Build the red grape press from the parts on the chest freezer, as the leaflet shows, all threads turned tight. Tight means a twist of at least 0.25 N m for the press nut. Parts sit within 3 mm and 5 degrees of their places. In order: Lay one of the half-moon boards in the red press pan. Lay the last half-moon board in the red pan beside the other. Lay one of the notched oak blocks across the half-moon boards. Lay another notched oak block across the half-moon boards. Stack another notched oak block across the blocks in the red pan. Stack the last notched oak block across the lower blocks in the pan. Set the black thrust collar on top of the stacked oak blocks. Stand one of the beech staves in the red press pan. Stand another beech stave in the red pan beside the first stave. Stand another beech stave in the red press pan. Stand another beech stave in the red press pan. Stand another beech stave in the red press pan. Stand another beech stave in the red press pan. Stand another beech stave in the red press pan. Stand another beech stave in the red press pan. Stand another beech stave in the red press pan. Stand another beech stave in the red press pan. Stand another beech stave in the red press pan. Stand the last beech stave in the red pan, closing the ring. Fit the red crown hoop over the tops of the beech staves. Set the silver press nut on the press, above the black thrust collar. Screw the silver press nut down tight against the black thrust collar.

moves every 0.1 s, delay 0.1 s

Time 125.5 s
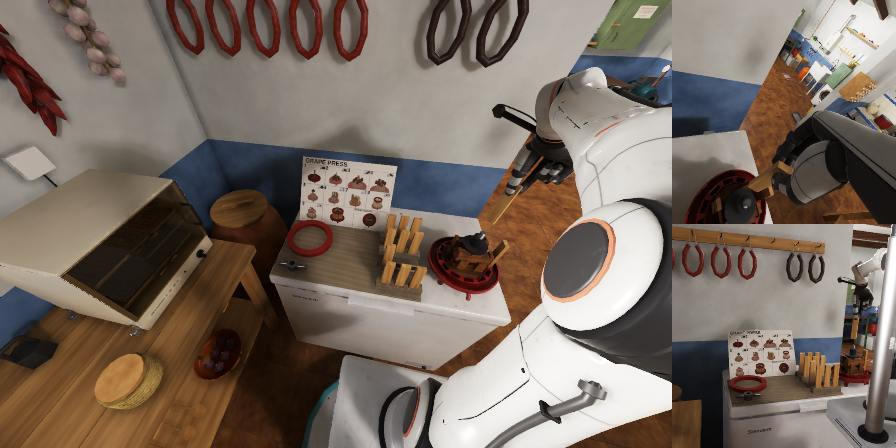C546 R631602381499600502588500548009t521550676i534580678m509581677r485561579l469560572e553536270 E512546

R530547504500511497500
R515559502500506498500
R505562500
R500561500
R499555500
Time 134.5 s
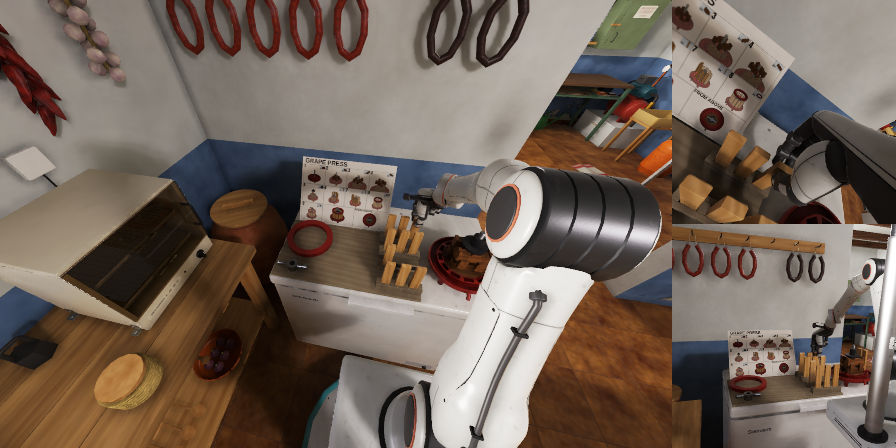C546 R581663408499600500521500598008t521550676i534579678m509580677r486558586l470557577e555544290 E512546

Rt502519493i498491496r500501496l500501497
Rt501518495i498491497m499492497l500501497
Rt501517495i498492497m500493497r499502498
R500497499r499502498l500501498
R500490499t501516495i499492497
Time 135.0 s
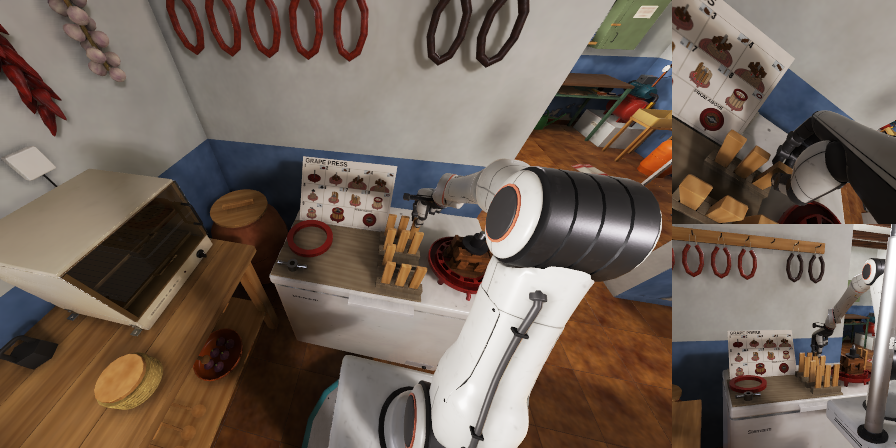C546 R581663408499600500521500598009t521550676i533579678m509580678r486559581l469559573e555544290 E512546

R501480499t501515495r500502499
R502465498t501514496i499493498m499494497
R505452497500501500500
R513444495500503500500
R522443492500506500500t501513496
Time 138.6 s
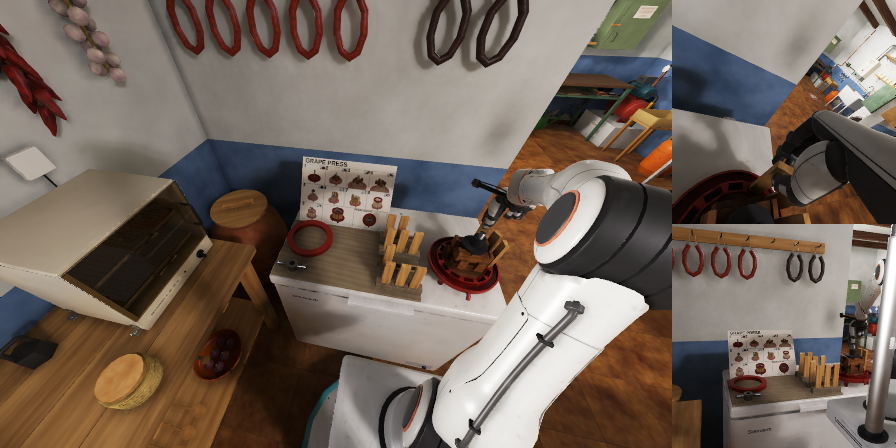C546 R638650392501600504566496575009t521550676i534579678m509580677r486561580l469559572e566543284 E512546

Rt503521493
Ri497489496
hold
hold
Rt503519493i498489496m500490495
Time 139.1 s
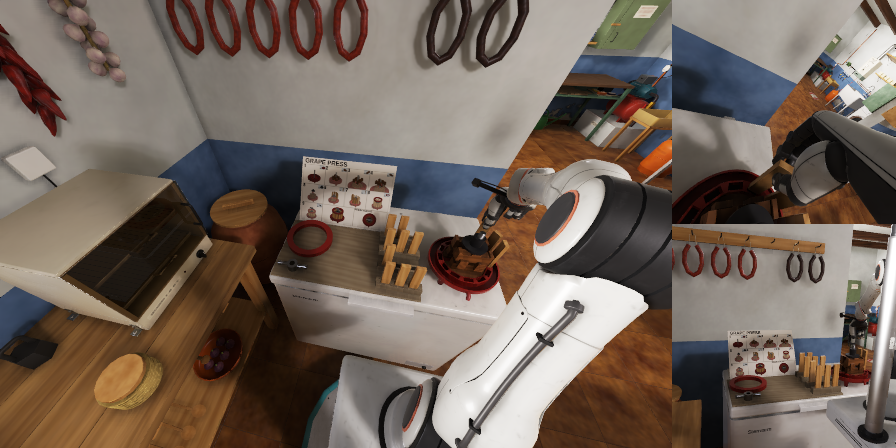C546 R638650393501600503566498575008t520550676i533580678m508580678r486561580l469559572e566543285 E512546

R498499497501498500500
R497500495502496499500t502518494i498490496
R498500495502500499500m499491496
R499500498501505500500
Rt503519494
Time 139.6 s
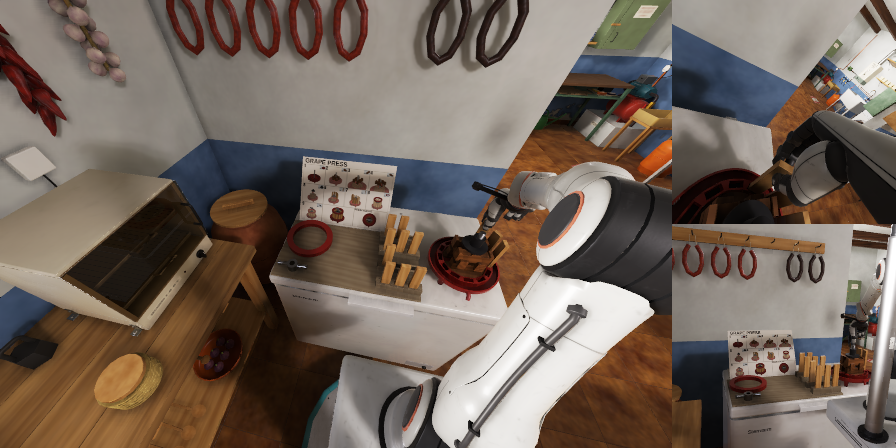C546 R637650391502600505565495576008t520550676i533579678m509580678r486561580l469559572e565543283 E512546

R500500499500499500500
R500501499
R500503499
R499504499
R499504499
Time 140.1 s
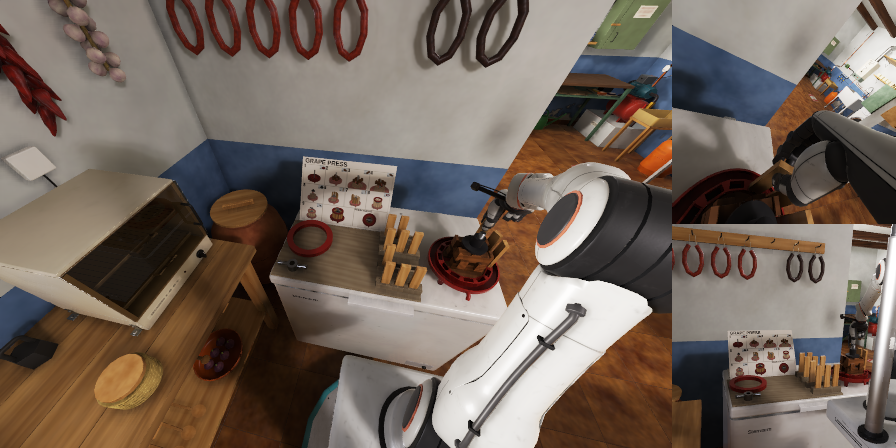C546 R637651392501600505566496575008t520550676i533579678m508580678r486561580l469559572e565543284 E512546

R499504499
R500504499
R500504498
R500505498
R499505499
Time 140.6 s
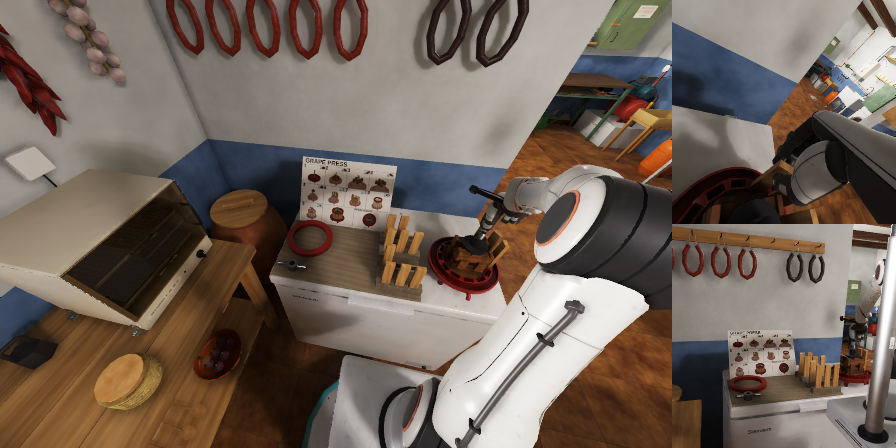C546 R637654391501600505566496575008t520550676i533579678m508580678r486561580l469559572e566543285 E512546

R499505499
R499503499
hold
hold
hold
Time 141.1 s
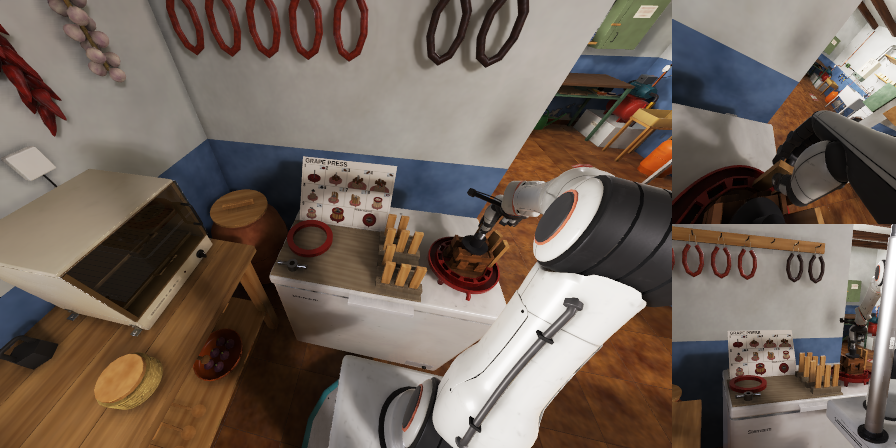C546 R637657391501600505566496575009t520550676i533580678m508580678r486561580l469559572e566544285 E512546

hold
R500498499t502513496i499493498m500494497
Rt500503499i500498499m500498499
Rt500499500i500501500m500501500
Rt500499500i500501500m500501500
Rt500499500i500502500m500502500
R499497499t500498500i500503500m500502500
R499490499t500493500i500509500m500509500r500499502l500499502
R497481499500499500500t501488500i500514500m500513500r500500505l501496504
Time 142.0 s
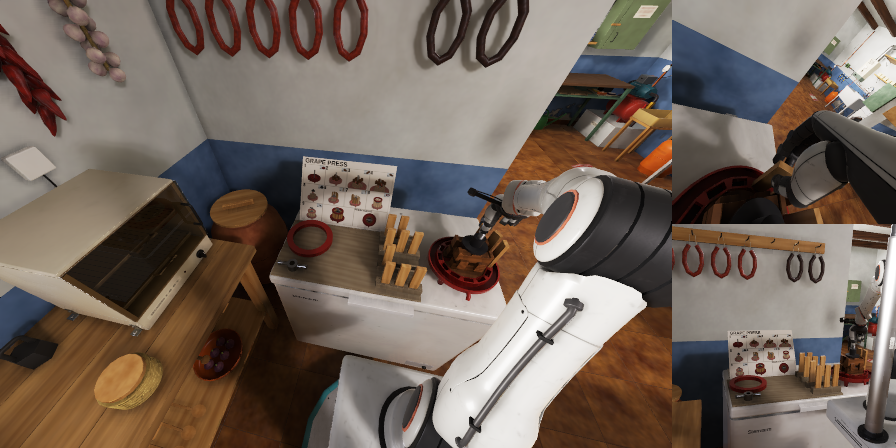C546 R637656391501600505566496575015t520547676i533583678m509583678r486561580l469559572e566544285 E512546

R489472501499497500500t501491501r500498506l500498506
R479467505499495500500m500506500r500495506l502497506
R463475510499493500500r500497507l501499508
R449486513499490500500r500499507
R443497514499488500500
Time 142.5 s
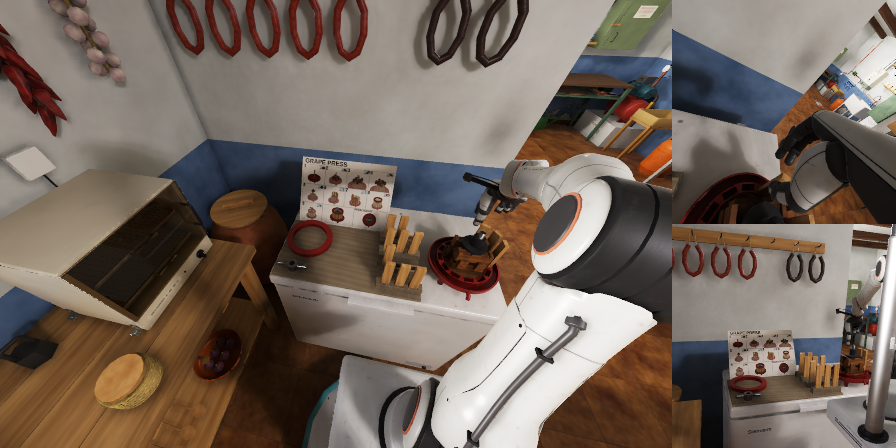C546 R625643395501600504559496581038t521536677i533596678m509596678r486557590l470555582e561541281 E512546

R441504515499487501500r500500503l500500502
R441508516499487502500
R440508516498487501500
R441508515499487501500
R441509515499487501500
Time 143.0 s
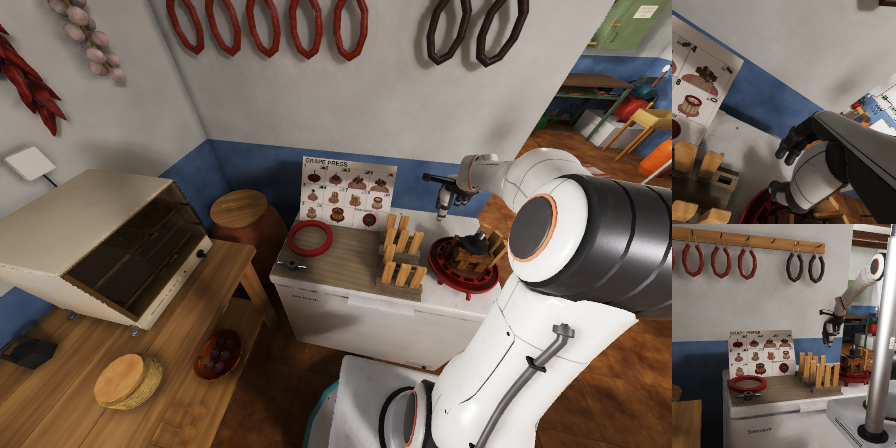C546 R593645403502600501538498593039t521536677i533596678m509596678r486557594l469555585e554539280 E512546

R446511514499488501500
R453513512499490502500
R468515508500493502500
R483514504501496501500
R493508500
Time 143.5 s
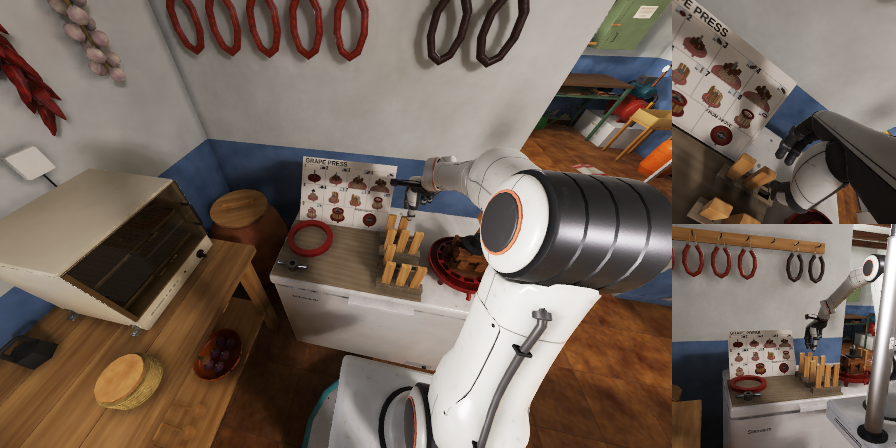C546 R570652410501600499521500598038t521536677i533596678m509596678r486557594l469555585e550541285 E512546

hold
hold
R501500499500500501500
hold
hold
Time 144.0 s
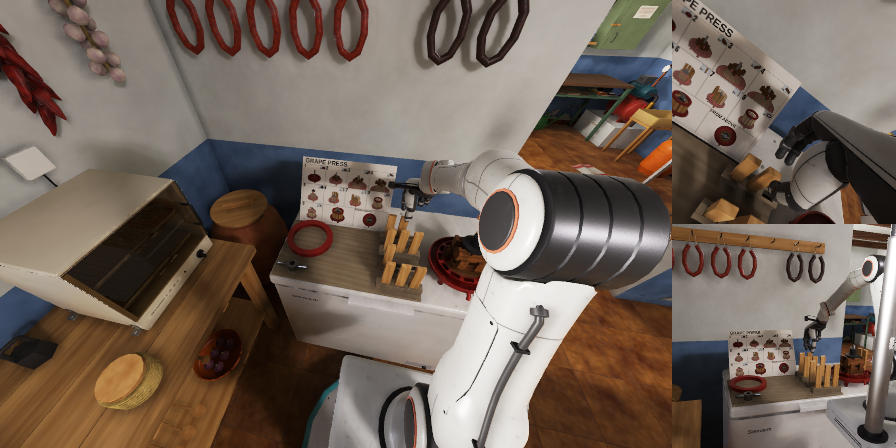C546 R569654410500600500520500598038t521536677i533596678m509596678r486557594l469555585e550541286 E512546

R501506499t500504500i500498500m500497500
R501514500500501500500t500509500i500492500m500492500
R501519500t500513500i500488500m500488500
R500518499t500512500i500488500m500488500
R500513498500500500500t501503499i500498499m500498499
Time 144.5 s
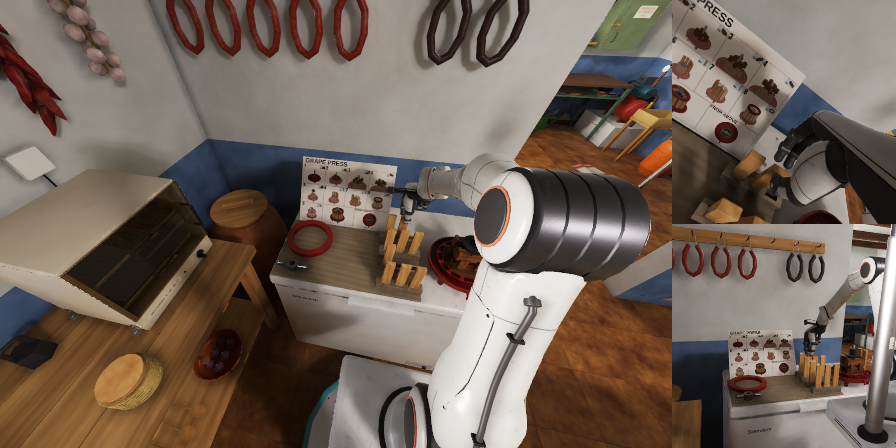C546 R569660410500600499521501598019t521547677i533587678m509587678r486557594l469555585e551542289 E512546

R500507498t502514496i499493498m500493497r500500497l501501497
Rt503524491i498489496m500489495r500500496l501501496
Rt503532488i497484495m499484494r500500496
Rt503531487i497484494m499485493r500500496l501501496
Rr500500496
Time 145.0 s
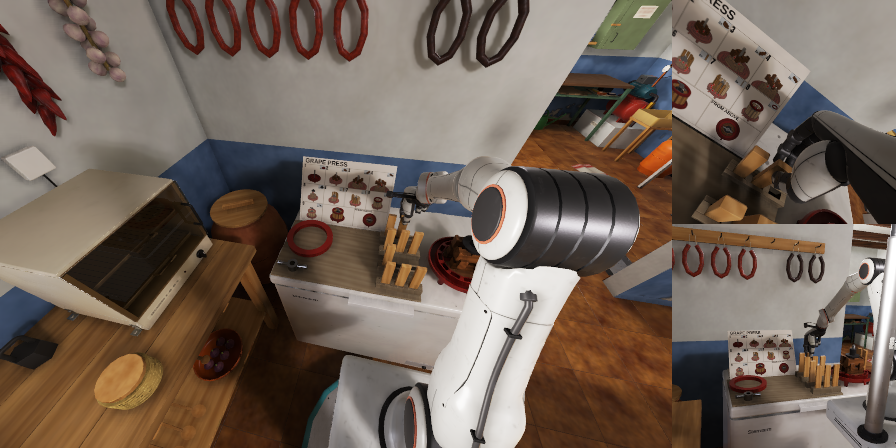C546 R569663410500600499521501598008t522553676i533583677m509582677r486557590l470556581e551543291 E512546

Rt503529488i498485495m499486494r500500496l501501497
Rt503527489i498486495m499487494r500501496l500501497
Rt502526490r499501496l500501497
Rt502525490i498487495m500488494r499501496l500501497
Rt502523491i498488496m499489495r499501497l500501497
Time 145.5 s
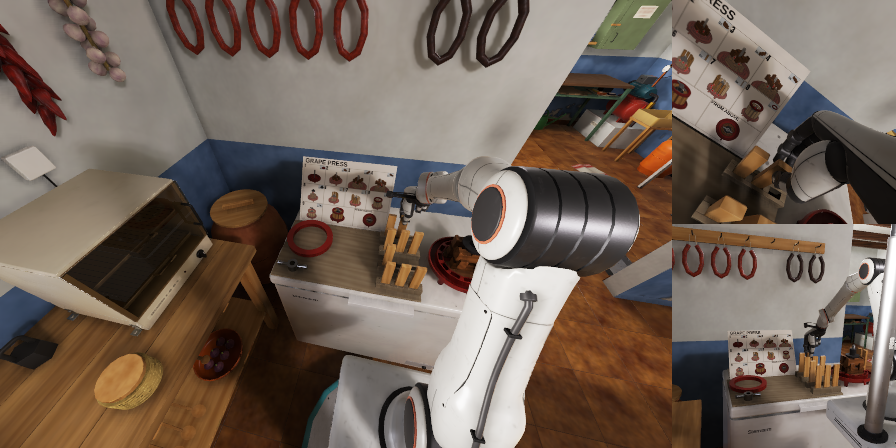C546 R569663410500600499521501598008t522553676i533583677m509582677r486558583l470558576e551543291 E512546

Rm499489495r500501497
Rt502522492r500502498l500501498
Ri499489496
R500498499r499502499
R500491499
R501482499
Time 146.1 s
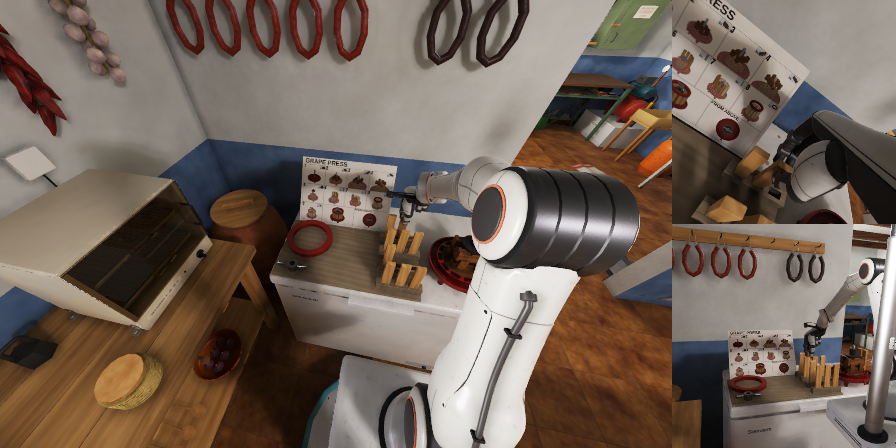C546 R569663410500600499521501598008t522553676i533582678m508582677r486560580l469559572e551543291 E512546

R502470498t501521492m500490495
R506463497
R518466495
R533474492
R547483488
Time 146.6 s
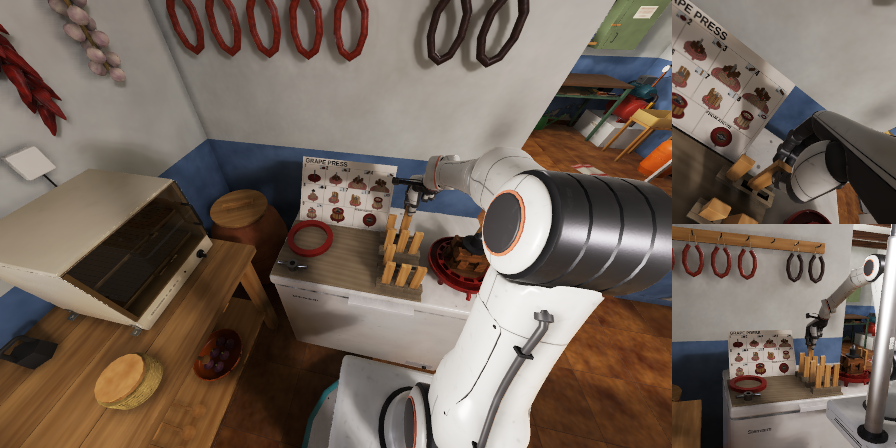C546 R573648409500600500521500598008t522553676i534582677m509582677r485560580l469560572e551540284 E512546

R556489486501499500500t502522492m499489495
R559492485
R560493485
R559493485
R556494486
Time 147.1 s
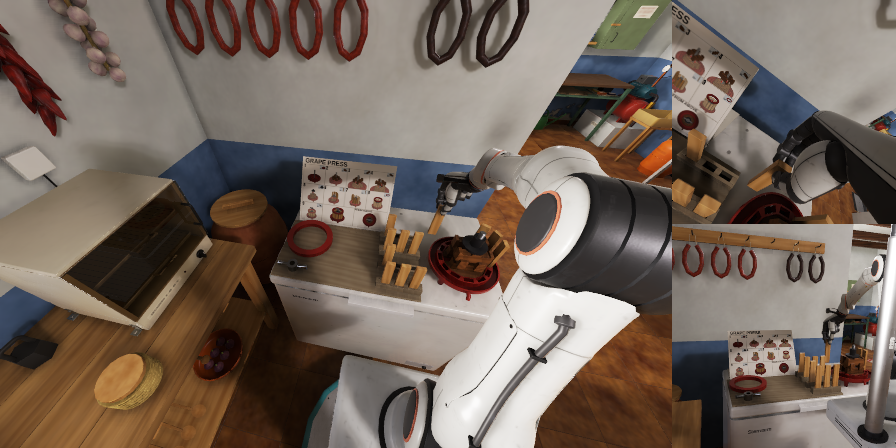C546 R602642403499600501520499598008t522553676i534582677m509582677r485560580l469560572e558541282 E512546

R551499487501500499500
R541505489
R525511493
R510514496
R502510498
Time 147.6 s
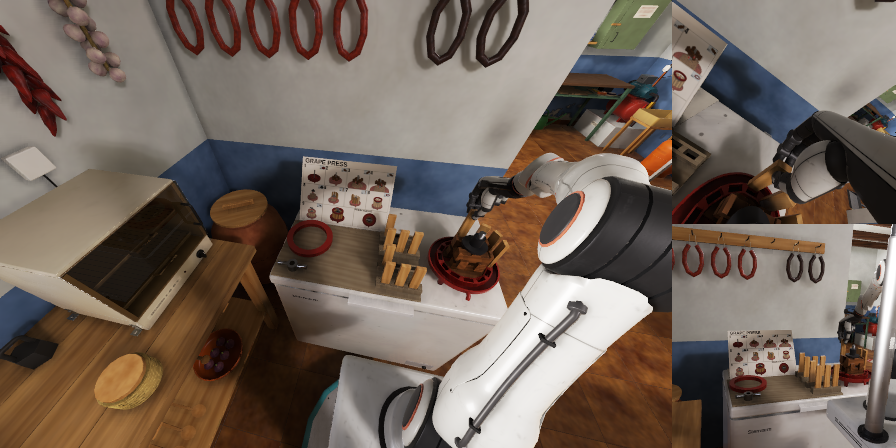C546 R625644398499600502520498598008t522553676i534582677m509582677r485560580l469560572e567544285 E512546

hold
hold
hold
hold
hold
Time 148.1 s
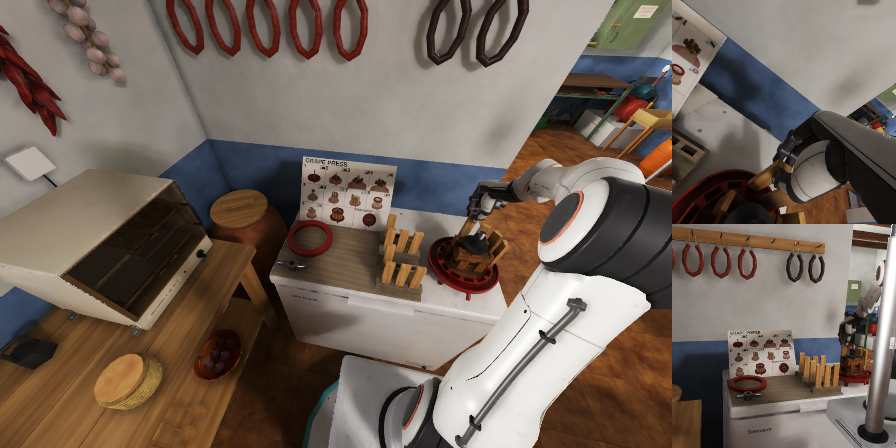C546 R626646397500600502520498598008t522553676i534582677m509582677r485560580l469560572e568544285 E512546

hold
R499499499
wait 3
R500499498
R501500496
R501501494
R501501495
hold
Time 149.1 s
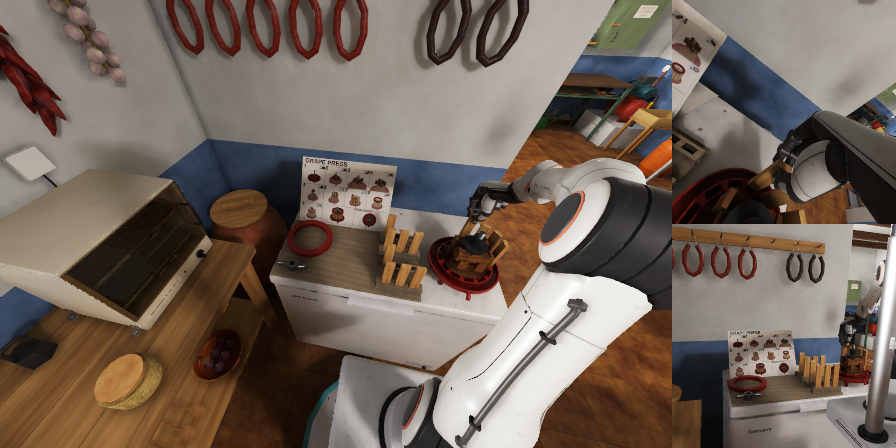C546 R626647396500600502520498598008t522553676i534582677m509582677r485560580l469560572e568544285 E512546

R500501499
hold
R499501499
R500501499
R500502499
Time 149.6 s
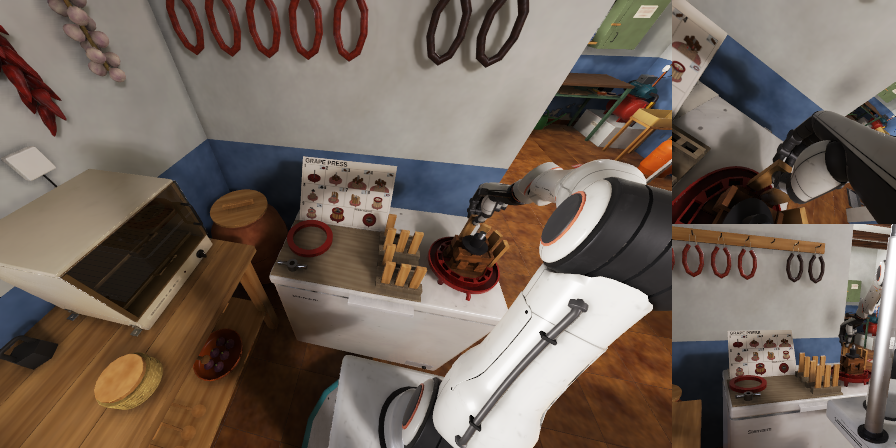C546 R627648396500600502520498598008t522553676i534582677m509582677r485560580l469560572e568544285 E512546

R500502499
R499502499
R499502499
R499502499
R499503498
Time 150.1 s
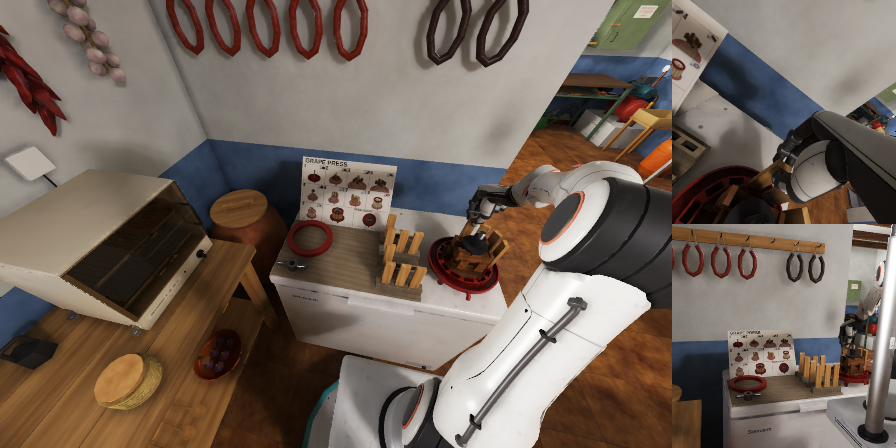C546 R627650396500600502520498598008t522553676i534582677m509582677r485560580l469560572e568544285 E512546

R499505498501500500500
R500505498
R500505499
R500504499
R499505499
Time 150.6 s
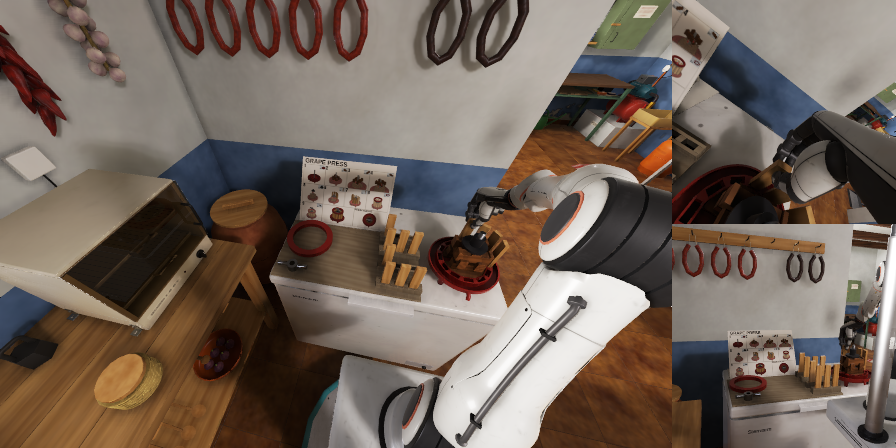C546 R627653396500600503520498598008t522553676i534582677m509582677r485560580l469560572e569545286 E512546

R499504499
R499504499
R500504499
R500503499
hold
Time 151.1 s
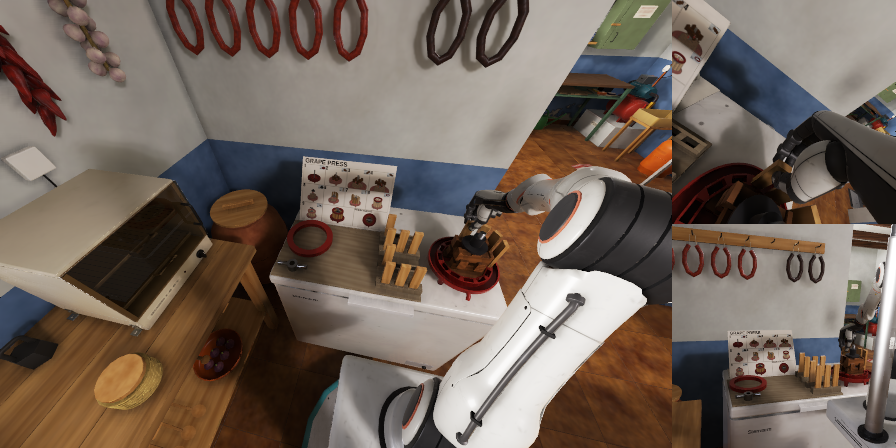C546 R627656396500600503520498598008t522553676i534582677m509582677r485560580l469560572e570545287 E512546

hold
Rt502514495i498493497m499493497
R499500498t500503499i500498499m500498499
Rt500499500i500501500m500501500
Rt500499500i500501500m500502500
Rt500499500i500502500m500502500
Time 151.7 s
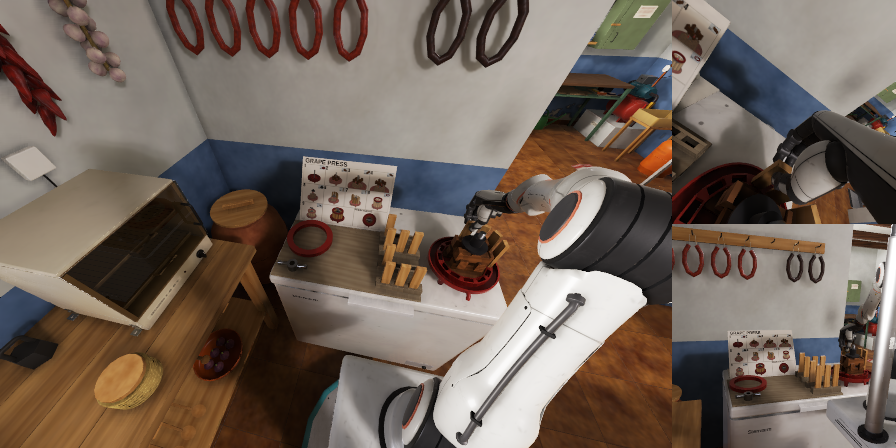C546 R627656396500600503520497598011t522551676i534583677m509583677r485560580l469560572e569545287 E512546

R499498499t500498500i500503500m500502500
R499489499t500492500i500508500m500507500r500499502l500499502
R496479499t500487500i500511500m500511500r501496505l500500505
R486471497i500509501r500498508l501498505
R472469495m500505501r500499505l501497508
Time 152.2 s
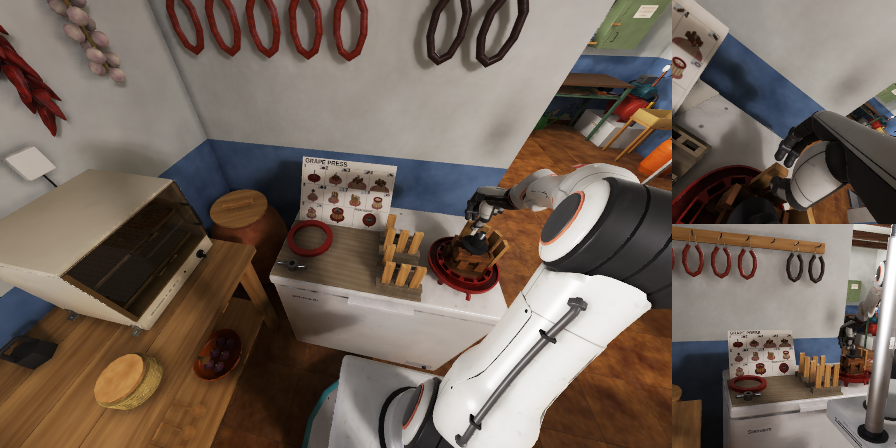C546 R625650396500600503520497598031t521541676i534594677m509593677r486558583l468559576e568544285 E512546

R455479493499500500500t500498501r500500503
R441493491r500500503l500500502
R434505490498500500500l501500503
R436510490r500500503
R440514491499500501500r500500503l501500502
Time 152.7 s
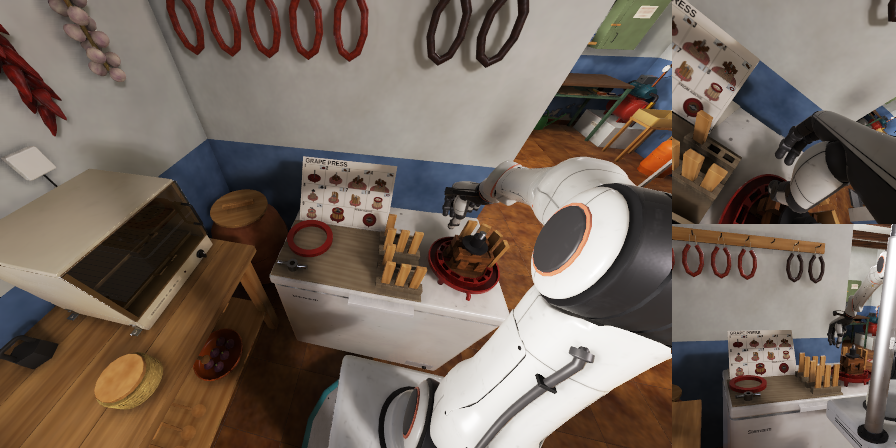C546 R598645392501600501521498598038t521537677i534596678m509596678r486557590l469556583e555538274 E512546

R448516492r500500503l501499501
R462518494r500500503
R479516496499500501500
R492509498
hold
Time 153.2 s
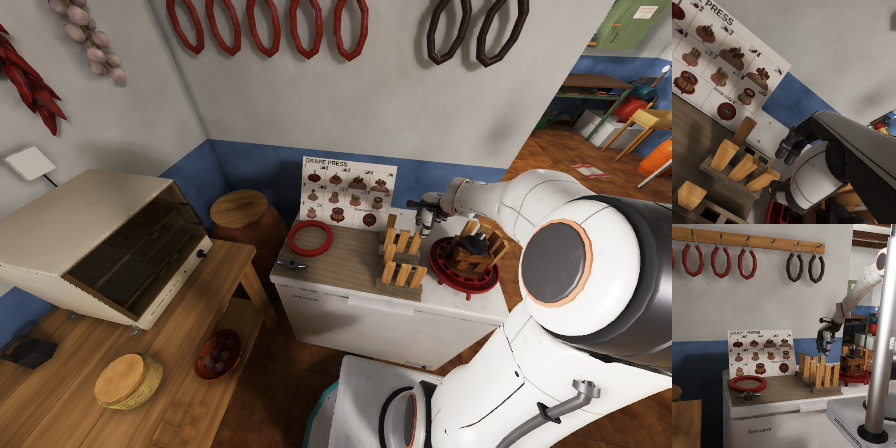C546 R577653388501600500521500598038t521537677i534596678m509596678r486557594l470555584e549536270 E512546

hold
hold
hold
R500500499
R500504500t500507500i500493500m500494500
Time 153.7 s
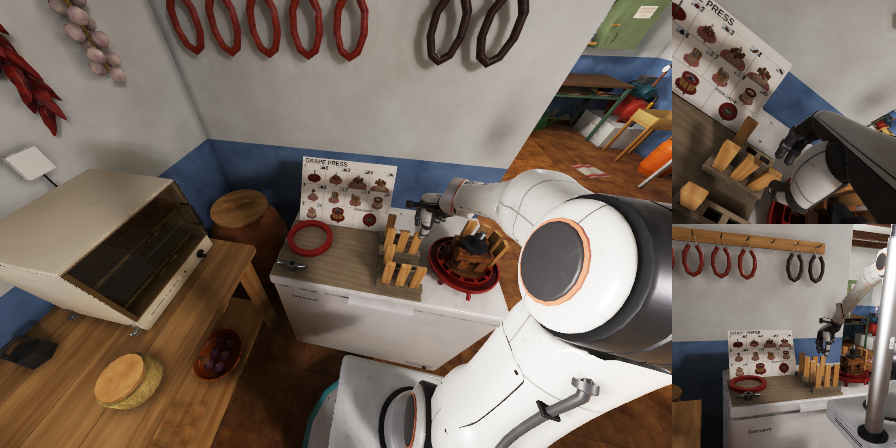C546 R577653389500600500521500598038t521537677i534596678m509596678r486557594l470555584e549536270 E512546

R501511500t500513500i500488500m500488500
R501516500t500513500i500487500m500487500
R501518499500500501500t500504499i500497499m500498499
R500516499t501514495i499492497m499493497r500500497l500501498
R500511499t500504500i500496500m500496500r500499500l500501500
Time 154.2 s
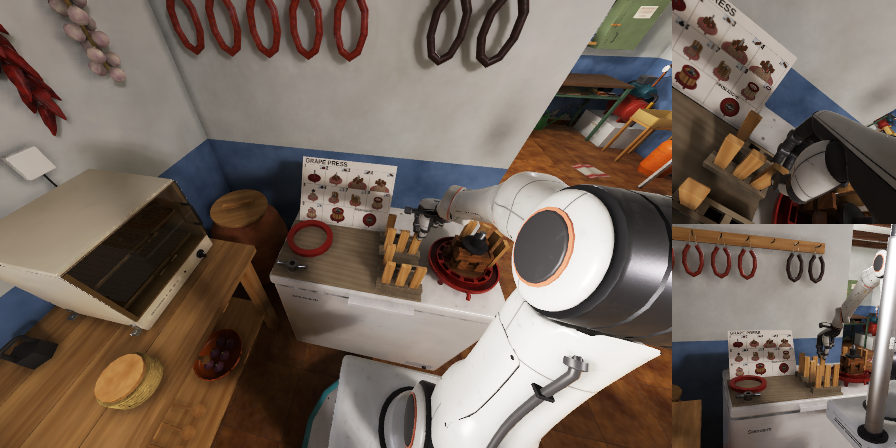C546 R577661389499600500521501598014t522549676i534584678m509585678r486557594l470555584e550537274 E512546

R500504499t501508498i499495499m500495499r500500499l500500499
Rt502520493i498490497m500490496r500501497l501500497
Rt504530487i497486494m499487493r500500496
Rt503525490i498488496m499489495r500500496l501501496
Ri498487496m499488495r500500496l501501496
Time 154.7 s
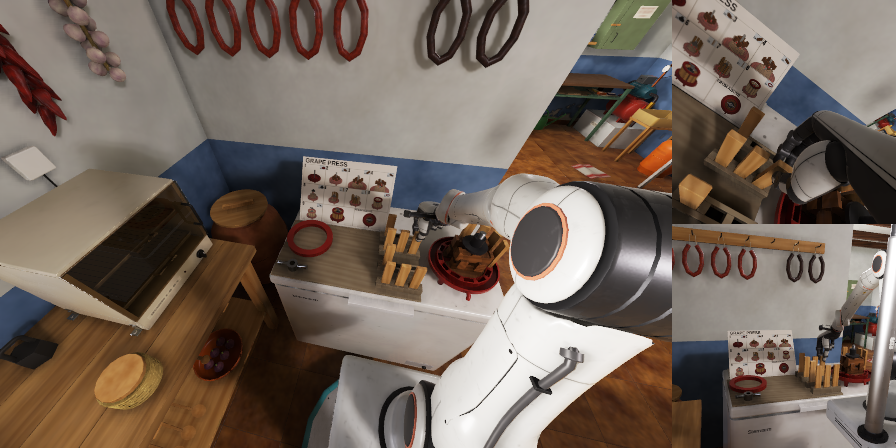C546 R577663389499600500521500598008t522553675i533582678m509582677r486557590l470556581e551537276 E512546

Rr500500496
Rt502523492r500501496l500501497
Rt502522492i498488496m499489495r500501496l500501497
Rt502521493i498489496m499490496r499501496l500501497
Rt502520493i498490496m499491496r499501496l500501497
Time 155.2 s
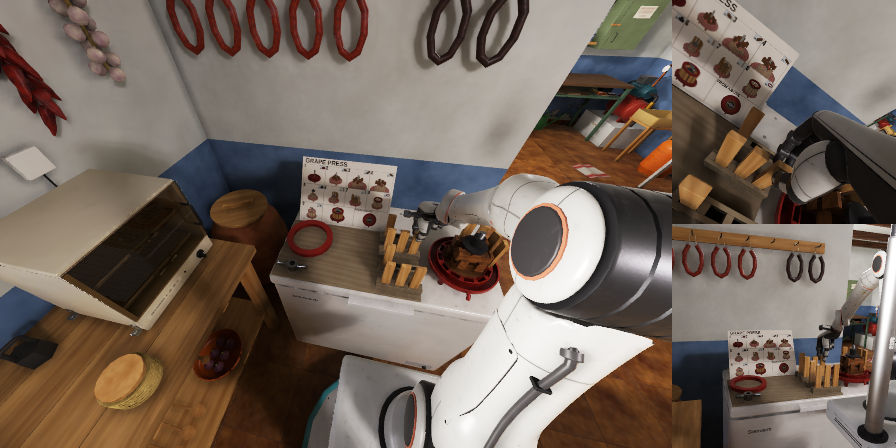C546 R577663389499600500521500598008t522552676i534581678m509582677r486558583l470558575e551537276 E512546

Rt502519493r499501497
Rt502519494i498491497m499492496r500502498l500501498
Rr500502499
Rr500502499
hold
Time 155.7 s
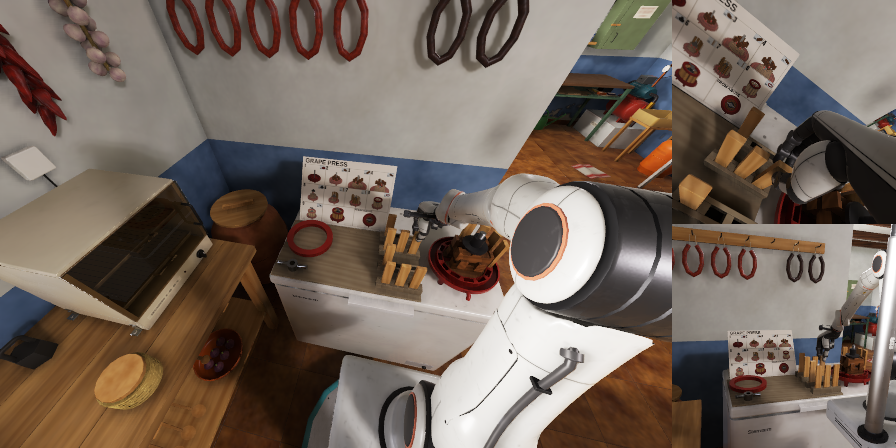C546 R577663389499600500521500598009t521552676i533582678m508582677r486560579l469559572e551537276 E512546

R501500499
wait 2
Rt502517494
hold
R500499499
R500491499
R501480499
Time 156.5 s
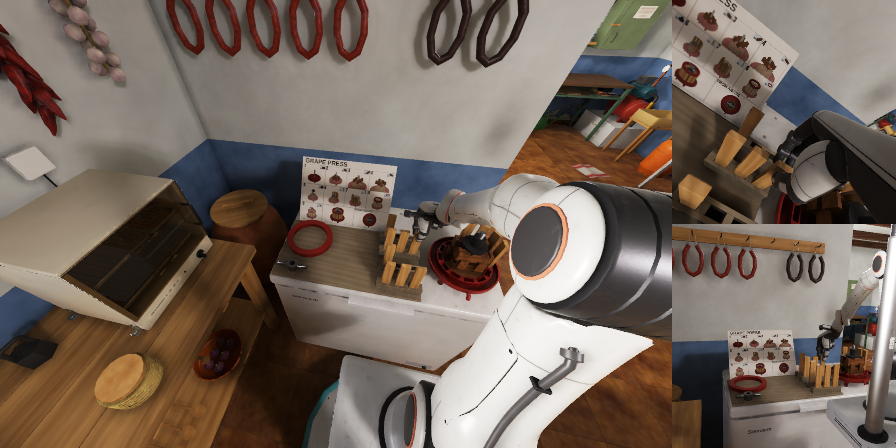C546 R577663389499600500521500598009t521552676i533582678m508582677r486561579l469559572e551537276 E512546

R501465499500499499500
R504458499500498500500
R514464502500495500500
R525474505500490500500
R533485508500487500500
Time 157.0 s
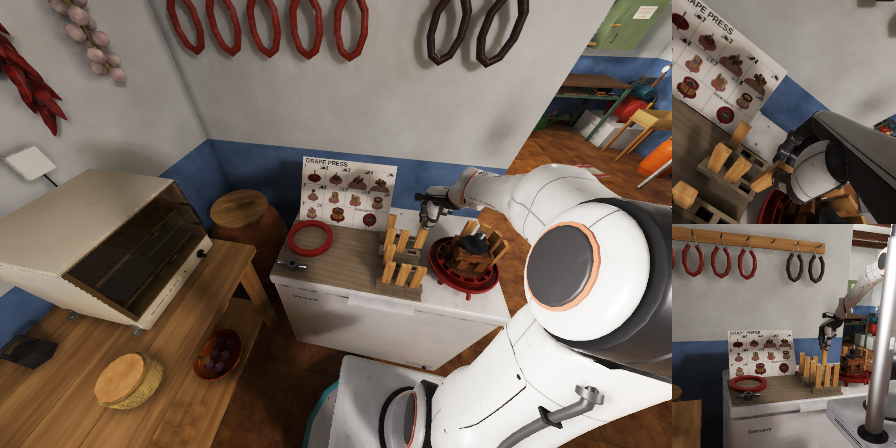C546 R582646390500600500515500599009t521552676i533582678m508582677r486561579l469559572e549536269 E512546

R537493509500485500500
R539498509500484500500
R541500509501484501500
R547501510501481501500
R545504510501482500500
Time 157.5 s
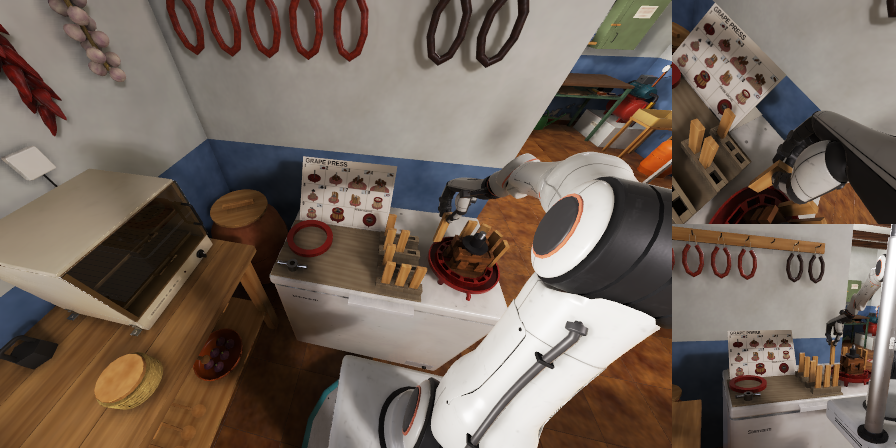C546 R602643395499600501485499599009t521552676i533582678m508582677r486561579l469559572e560540279 E512546

R533509507501487500500
R517510503501493500500
R506505500
R501500499
hold
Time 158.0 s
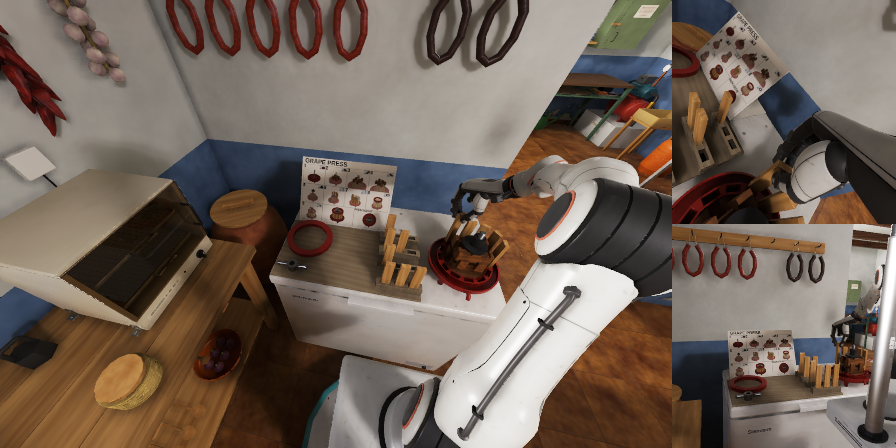C546 R614647398498600502468498595009t521552676i533582678m508582677r486561579l469559572e572548290 E512546

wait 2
R499499499
R498499499
hold
R499498499
hold
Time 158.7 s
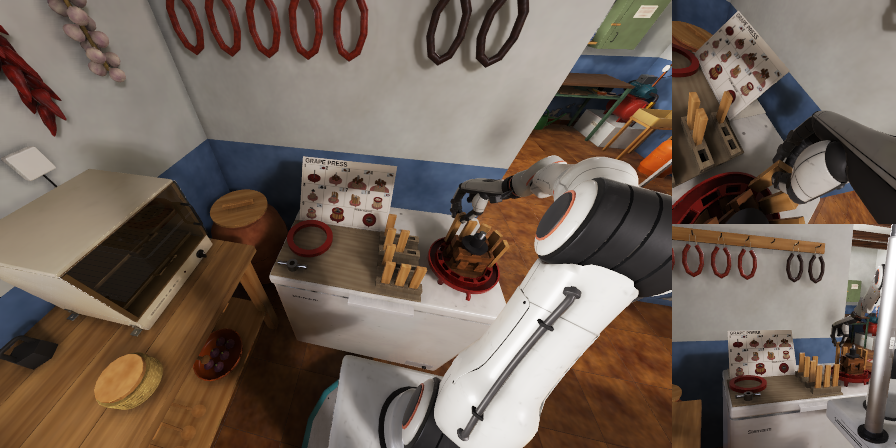C546 R614647398499600502469498595009t521552676i533582678m508582677r486561579l469559572e571547289 E512546

hold
hold
R500500497
R501500495
R501500494
R501500494
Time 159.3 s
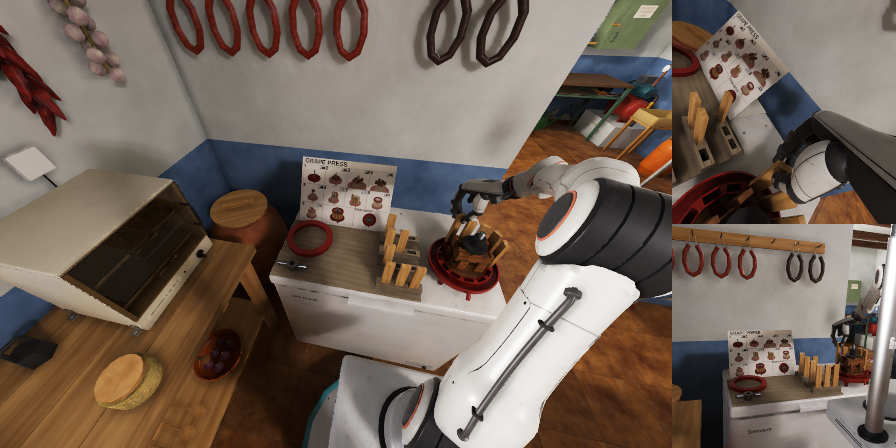C546 R614647397499600502469498595009t521552676i533582678m508582677r486561579l469559572e571547289 E512546

R501501494
R501501496
hold
R500501499
R500501499
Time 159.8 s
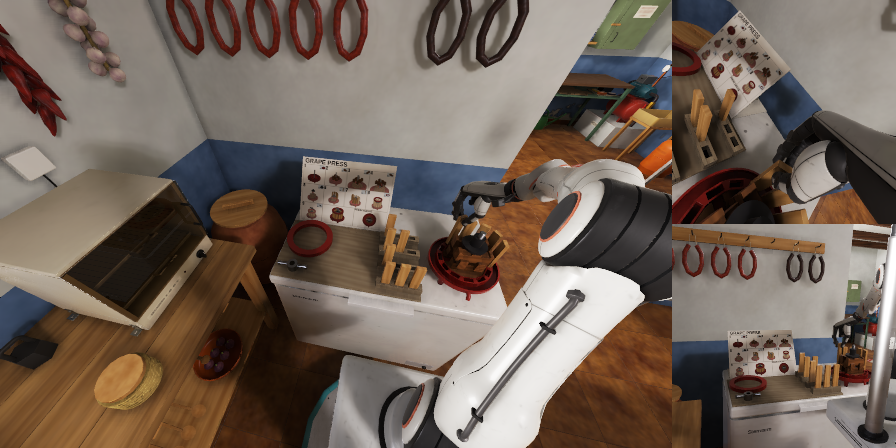C546 R615648395499600502469498595009t521552676i533582678m508582677r486561579l469559572e571547288 E512546

R499502499
R499502499
R500502499
R500501499
R500502499
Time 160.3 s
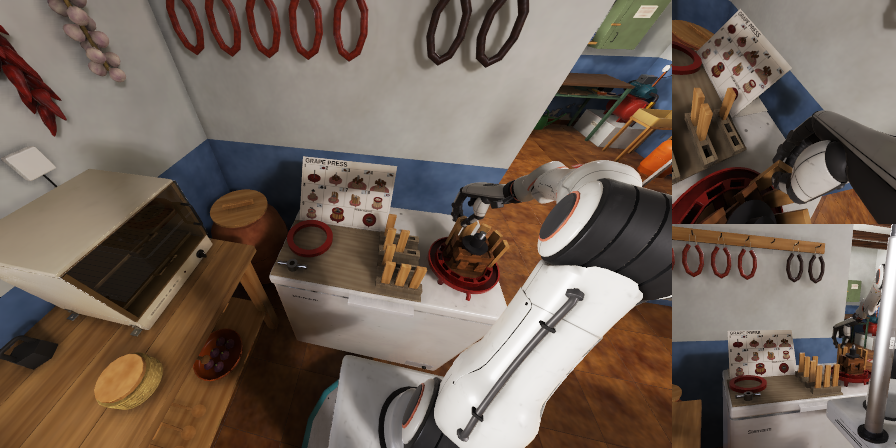C546 R615649395499600502469498595009t521552676i533582678m508582677r486561579l469559572e572547289 E512546

R500502499
R501503499500500501500
R502504499500501502500
R501505499
R500504499
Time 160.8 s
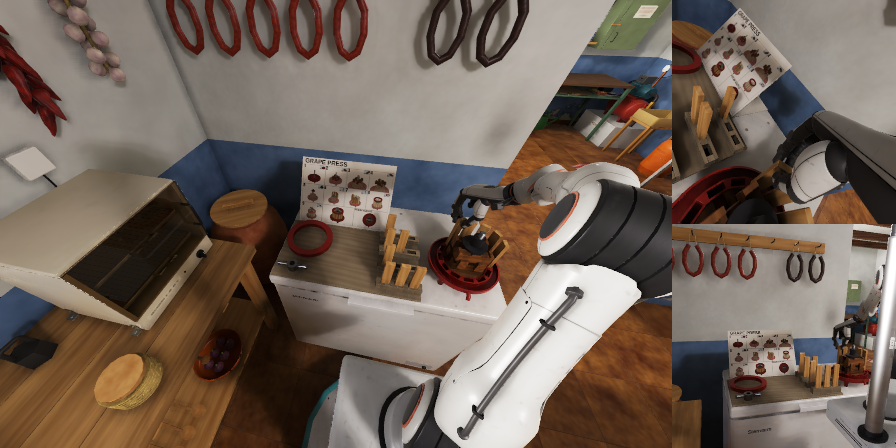C546 R615651395497600502469498595009t521552676i533582678m508582677r486561579l469559572e573548289 E512546

R500504499
R500505499
R500505499
R499504499t501518494i498490496m500493497
R499504499
